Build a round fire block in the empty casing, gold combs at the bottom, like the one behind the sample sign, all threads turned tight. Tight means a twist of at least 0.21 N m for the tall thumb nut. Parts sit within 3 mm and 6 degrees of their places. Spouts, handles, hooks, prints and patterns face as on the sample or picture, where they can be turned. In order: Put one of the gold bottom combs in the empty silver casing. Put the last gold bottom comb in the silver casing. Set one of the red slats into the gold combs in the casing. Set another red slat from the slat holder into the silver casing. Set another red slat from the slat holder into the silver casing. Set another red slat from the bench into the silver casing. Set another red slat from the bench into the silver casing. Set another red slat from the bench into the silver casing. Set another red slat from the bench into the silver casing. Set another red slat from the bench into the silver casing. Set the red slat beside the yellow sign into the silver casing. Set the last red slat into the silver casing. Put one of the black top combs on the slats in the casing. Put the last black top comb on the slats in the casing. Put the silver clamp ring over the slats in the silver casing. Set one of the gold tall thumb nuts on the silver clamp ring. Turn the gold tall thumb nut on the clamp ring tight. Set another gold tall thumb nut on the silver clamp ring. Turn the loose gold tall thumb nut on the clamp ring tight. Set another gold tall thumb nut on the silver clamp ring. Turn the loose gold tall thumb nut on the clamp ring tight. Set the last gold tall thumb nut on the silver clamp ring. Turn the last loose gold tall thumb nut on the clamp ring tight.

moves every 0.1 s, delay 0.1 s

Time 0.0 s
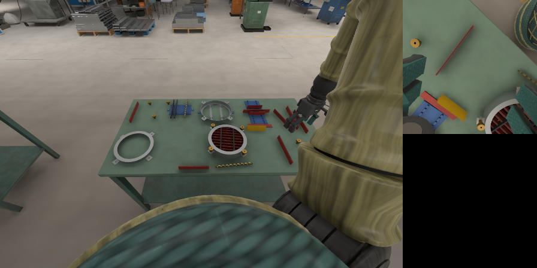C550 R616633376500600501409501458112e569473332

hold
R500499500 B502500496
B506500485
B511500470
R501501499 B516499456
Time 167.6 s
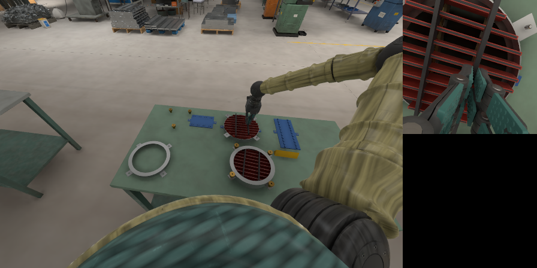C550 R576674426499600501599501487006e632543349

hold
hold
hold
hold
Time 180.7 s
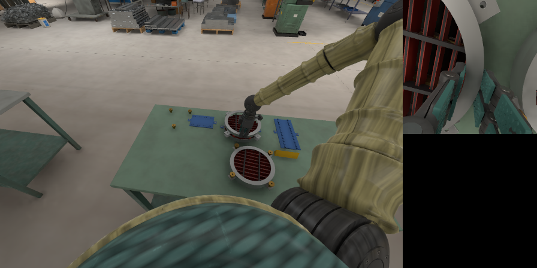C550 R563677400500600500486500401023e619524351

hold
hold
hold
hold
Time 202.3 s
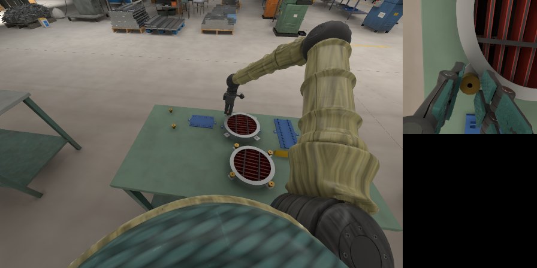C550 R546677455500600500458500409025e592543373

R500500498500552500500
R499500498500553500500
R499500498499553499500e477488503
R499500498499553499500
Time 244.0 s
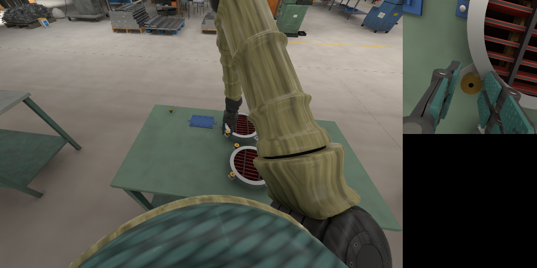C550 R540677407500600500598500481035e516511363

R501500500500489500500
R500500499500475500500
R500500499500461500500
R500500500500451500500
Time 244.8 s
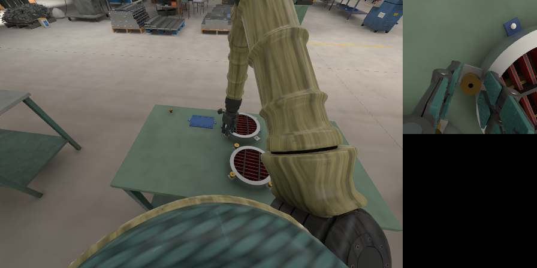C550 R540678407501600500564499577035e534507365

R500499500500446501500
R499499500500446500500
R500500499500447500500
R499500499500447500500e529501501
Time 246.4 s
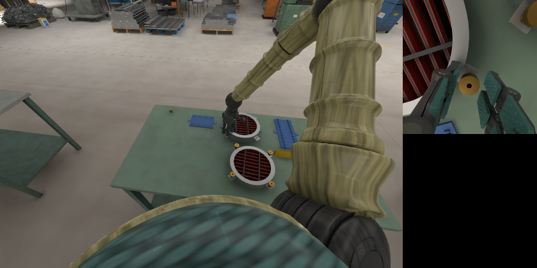C550 R540678407500600499450500413035e588519365

R500500500500446501500
R499500499500446500500e526516497
R499500499500446500500
R500500499500446500500e522516496
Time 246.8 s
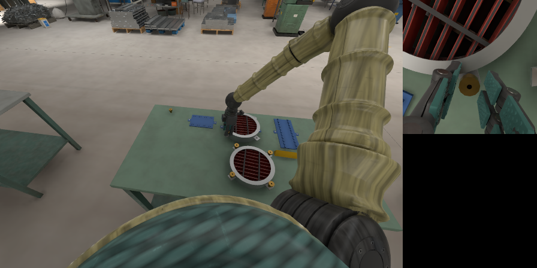C550 R540678407500600499530499405035e601526363

R500500499500447500500
R499499499500448501500e516513497
R499499500500449501500e516512497
R500500500500449500500e514511497
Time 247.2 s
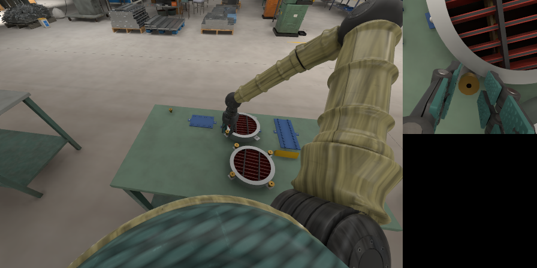C550 R540678407500600500590500456035e608532362

R499500500500454500500
R500500499500462500500e508508498
R499499499500475500500
R499499499500490500500
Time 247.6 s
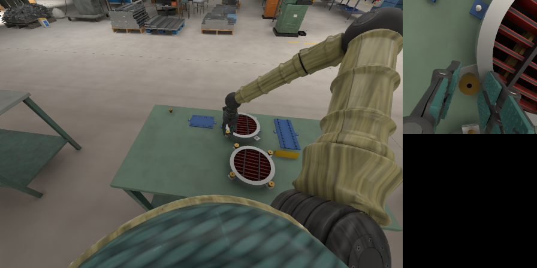C550 R540678407501600500598499518035e612535361

R500499500500498500500
R500500500500500500487
hold
hold
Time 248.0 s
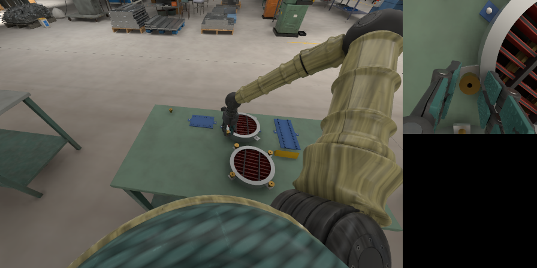C550 R540678407500600500597500523034e612535361

hold
hold
R500499499500500500496
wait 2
R500499499500514500500
R500499499500529500500e495496501
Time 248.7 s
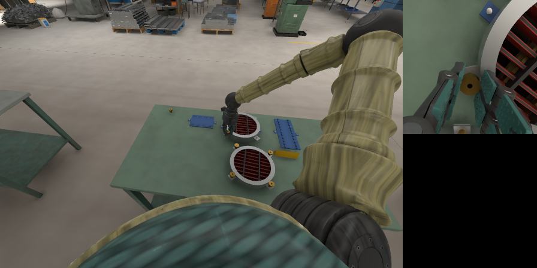C550 R540678407500600500598500520025e612535361

R500499499500541499500
R500499499500549499500e489491503
R500499499500551499500
R500499499500552499500
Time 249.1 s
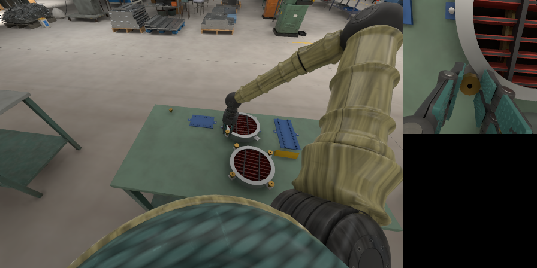C550 R540678407500600500586500449025e607531362

R500499499500553499500e483487503
R500499499500554499500
R500499499500554499500
R500499499500554499500e477484504
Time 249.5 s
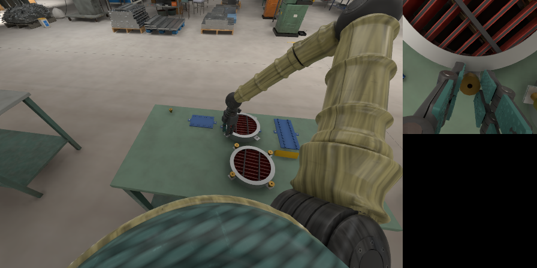C550 R540678407500600500522500402025e599524364

R500499499500554499500
R500499499499555500500
R500499499499554499500
R500499499500554499500e463483503
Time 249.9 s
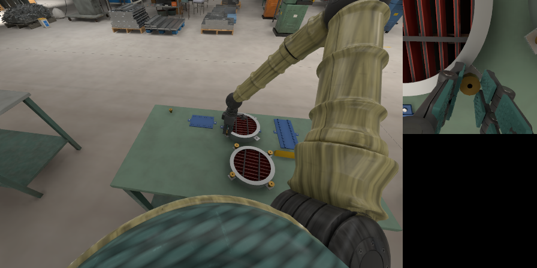C550 R540678407499600500452499413025e591520365

R499499498500554499500
R500499498500554499500
R500499498499554499500
R499499499499554499500e463490502
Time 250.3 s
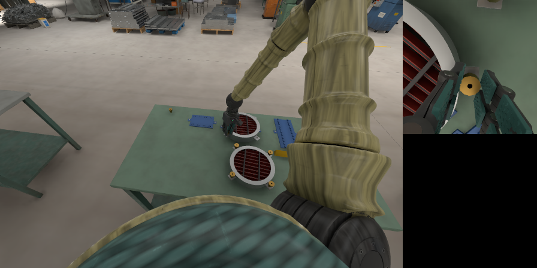C550 R540678407498600500401498487025e571511365

R499499498500554499500
R499499498500554499500
R499499499499555499500e467495501
R499499499499554499500
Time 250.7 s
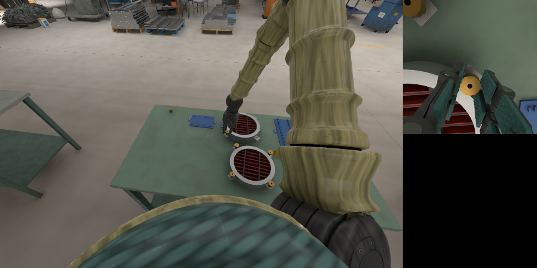C550 R540678407499600501423499564025e557508366

R500499498499554499500
R499499499499554499500
R499499499499554499500e472499499
R499499499500554499500
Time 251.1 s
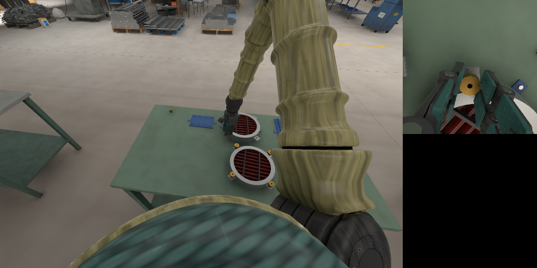C550 R540678407500600501495499600025e545507365

R499499498500554499500
R499499498499553499500e474501499
R499499498499554499500
R499499498500554500500
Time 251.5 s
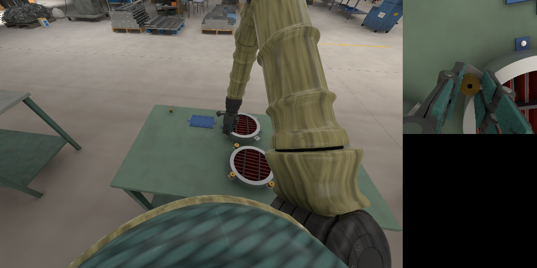C550 R540678407500600500563500578025e536508365

R499499498500553499500
R499499498499553499500
R499499499500547499500
R499499498500537499510
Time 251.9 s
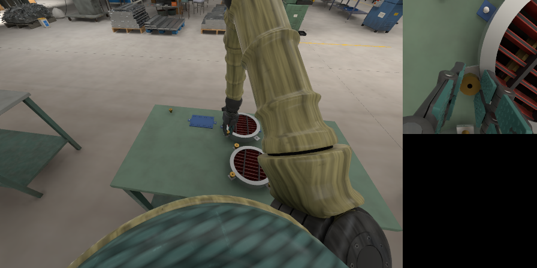C550 R540678407500600500600500501025e521510363

R499499499500522499500
hold
R500500499499501500500
R500500499499499500500
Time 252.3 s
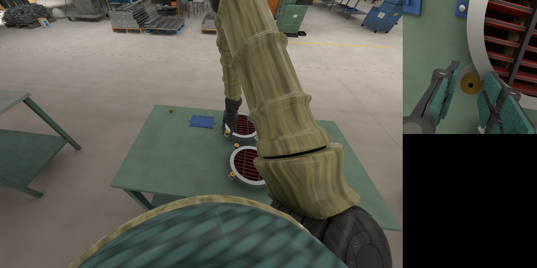C550 R540678407500600500598500481035e516511363

R500500500500489500500
R500500500500476500500
R500500499500463500500
R500500499500454500500
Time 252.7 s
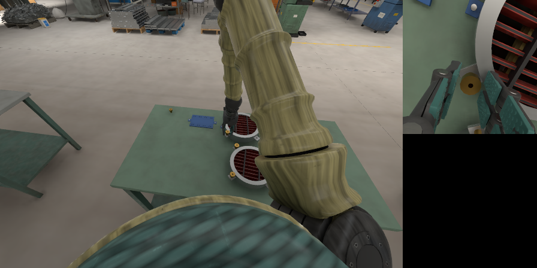C550 R540678407501600500599499515035e521510364

R500499500500450501500
R500499500500449501500
R500499500500449500500
R499500499500448500500e528497502
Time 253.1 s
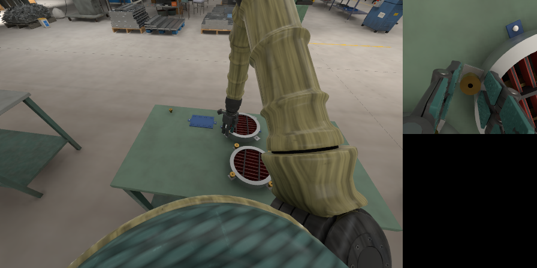C550 R540678407501600500560500580035e532508365

R499499500500449501500
R500499500500450501500
R501500500500449500500
R500500499500449500500
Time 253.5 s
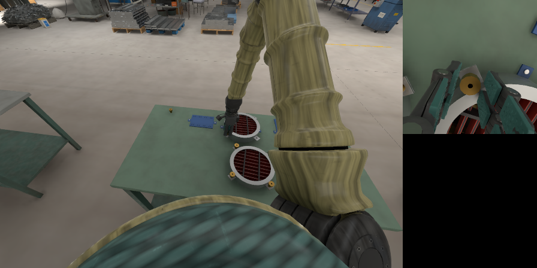C550 R540678407500600500496500600035e541507365

R499500499500450500500
R500499499500449501500
R500499500500450501500e531503500
R500500500500450500500
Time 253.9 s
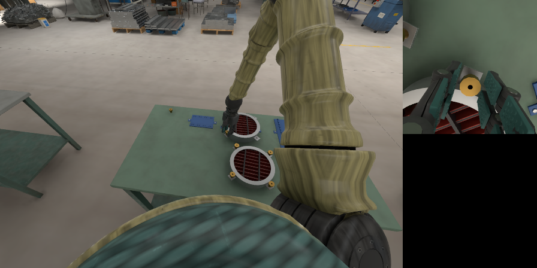C550 R540678407500600500427499568035e552508366

R500500500500449500500
R499500500500449500500e534508500
R500500500500456500500
R501499499500465500500
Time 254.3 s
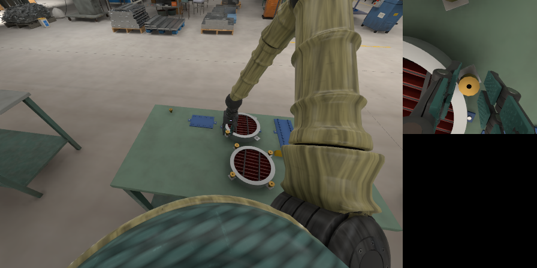C550 R540678407500600500400500491035e568511366

R500499500500479500500
hold
hold
R499500499500500500487
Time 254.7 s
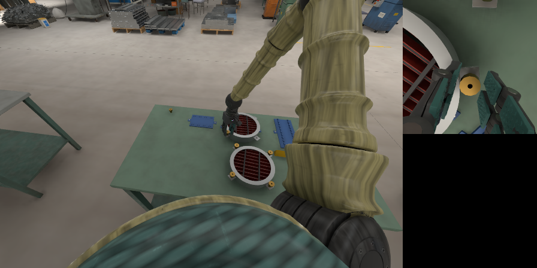C550 R540678407500600500404500473035e572512366

hold
hold
hold
hold
R499499499500500500495
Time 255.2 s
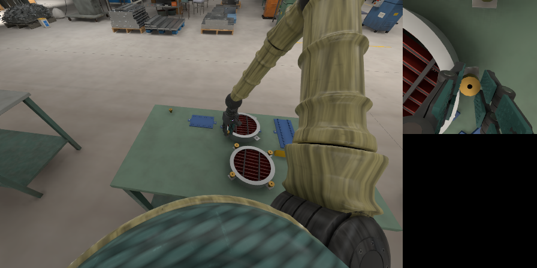C550 R540678407500600500404500473025e571512366

hold
hold
R499499499500514500500
R499499499500529500500
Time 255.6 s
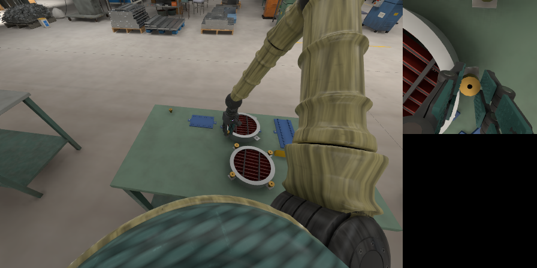C550 R540678407500600500403500475025e571512366

R499499499500541500500
R499499499500549500500
R499499499500553499500
R499499499500553499500e470496500
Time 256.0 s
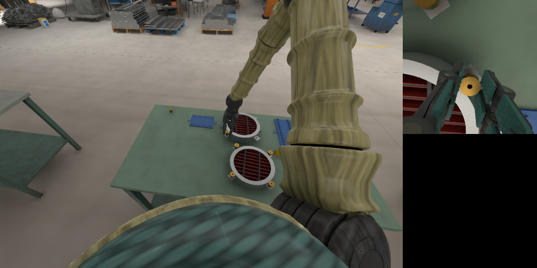C550 R540678407499600500413499549025e557509366

R500499499500554499500
R500499499500553499500
R500499499500553499500
R500499499499553499500
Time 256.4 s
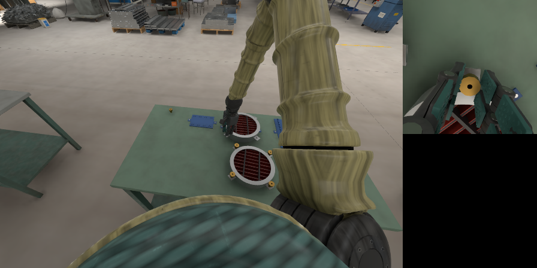C550 R540678407500600501467499594025e549508366

R500499499499554500500
R500499499500554499500e475500499
R500499498500553499500
R500499498500553499500
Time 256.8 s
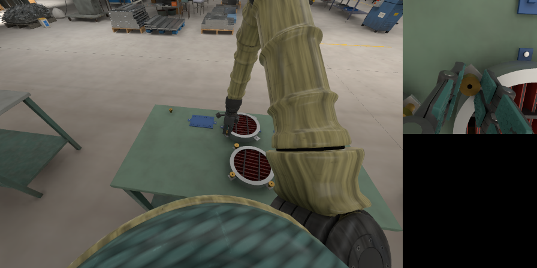C550 R540678407500600501555499583025e535508365

R500499498500553499500
R500499498499553499500
R500499498499553499500
R499499498500552499500
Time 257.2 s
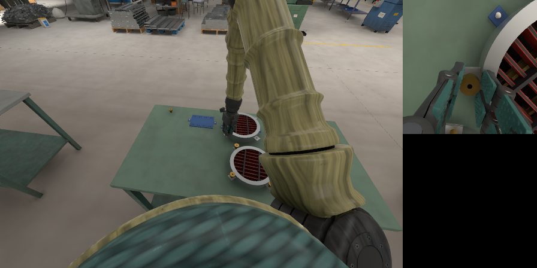C550 R540678407500600500599500516025e522510364

R499499498500544499500
R499499498499534499510e459513494
R499499498499519499500e466511495
R499499498500506499500
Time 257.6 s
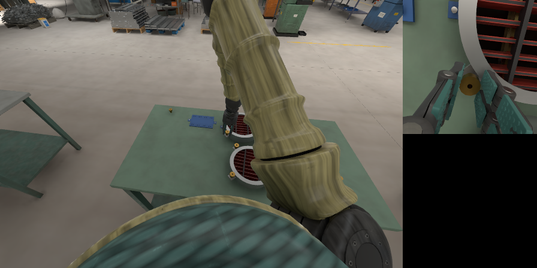C550 R540678407500600500594500466036e508513362

hold
R502501500500497500500
R500500500500487500500
R499500500500475500500
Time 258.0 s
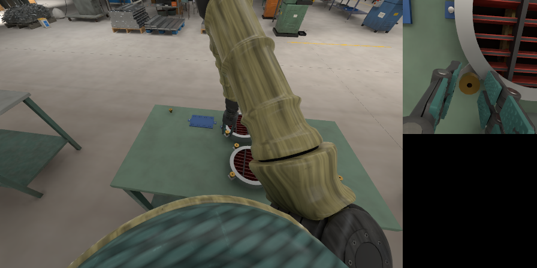C550 R540678407501600500596499473035e509513362

R499499499500462500500
R500499499500454500500
R501500500500451501500
R500500500500450501500
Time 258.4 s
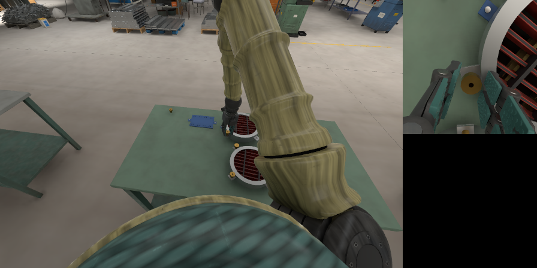C550 R540678407501600500596499528035e517511363

R499499500500451500500
R499499500500450500500
R500500499500451500500
R500500499500451500500
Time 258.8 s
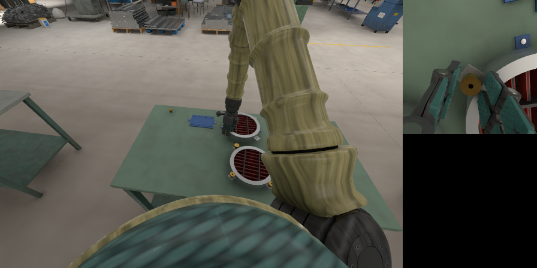C550 R540678407500600501541499591035e532508365

R500499500500450500500
R500499500500451501500
R500500500500451501500e529500501
R500500499500450500500
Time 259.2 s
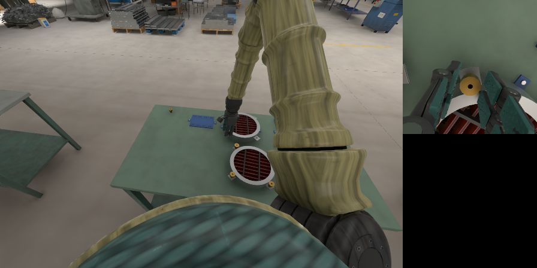C550 R540678407500600501476499597035e540507365

R500500500500450500500
R499499500500451500500e527501501
R499499500500451500500
R501499499500452500500
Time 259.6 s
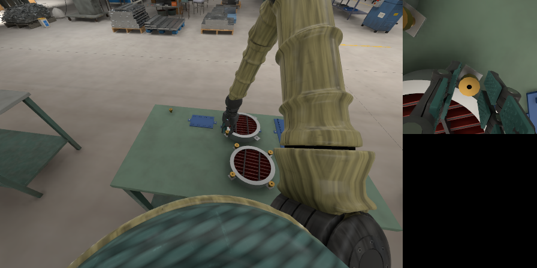C550 R540678407500600500416499554035e551508366

R500500499500459500500
R500500500500469500500
R499500500500483500500
R500500500500495500500
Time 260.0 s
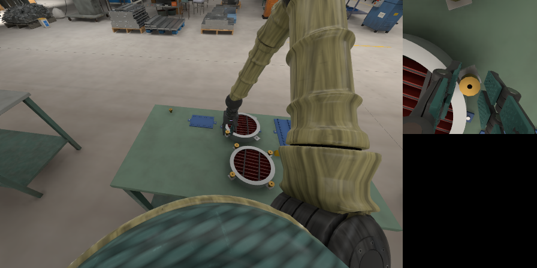C550 R540678407500600500400500500035e560509366

R500500499
R500499499500500500465
hold
hold
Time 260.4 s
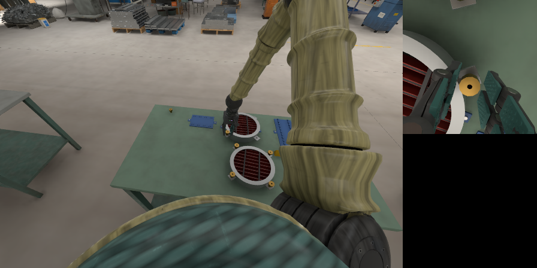C550 R540678407500600500400500498029e561509366

hold
hold
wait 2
R499500500500514500500
R499500500500528500500
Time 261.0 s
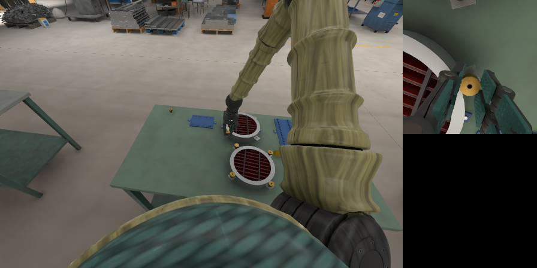C550 R540678407499600500400499498025e561509366

R499500499500540500500
R500500499500548499500
R500500499500552499500e474498500
R500500499499552499500
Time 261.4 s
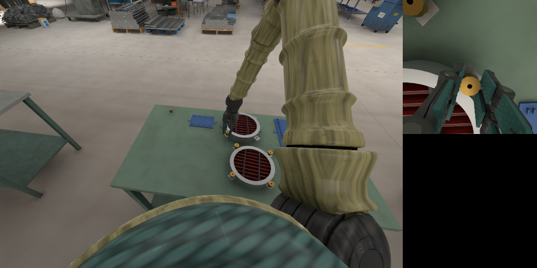C550 R540678407499600501421499561025e550508366

R500500499499552499500
R500500499500552499500
R500500499500552499500
R500500499500552499500
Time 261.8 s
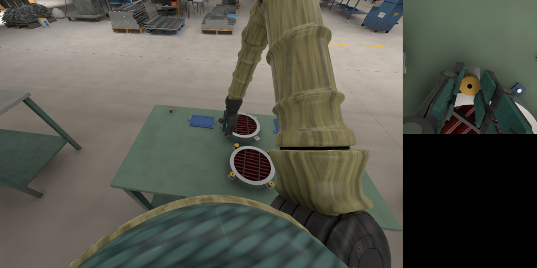C550 R540678407500600501489499599025e539508365

R500500499499552499500
R500500498499551500500
R500500498500544499500
R500500498500535499500e480503498
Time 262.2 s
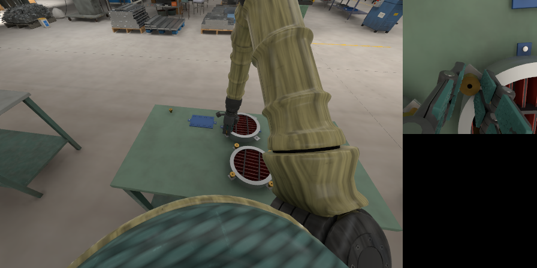C550 R540678407500600501561500579025e528508364

R499500498500527499500
R500500498500522500500
R500500498499517500500
R500500498499514500500
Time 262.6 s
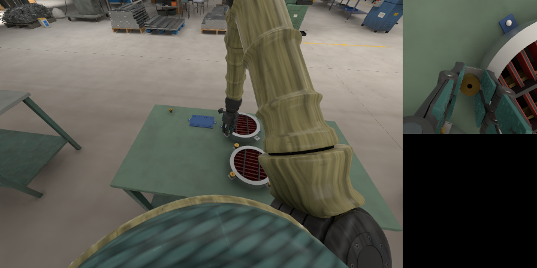C550 R540678407500600501587500549024e523509364

R499500498499512500500
R499500498500512500500
R499500498500512500500
R499500498499512500500
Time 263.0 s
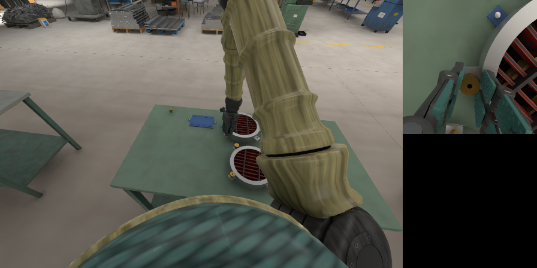C550 R540678407500600501595500531024e520510363

R499500498499512499500
R499500498499512499500
R499500498500510500500
R500499499500500500500
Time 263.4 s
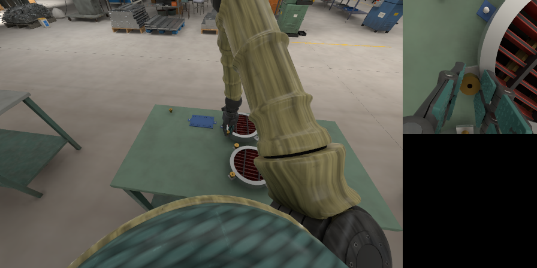C550 R540678407501600500599499514025e516511363

hold
hold
hold
hold
R499499500500501500500
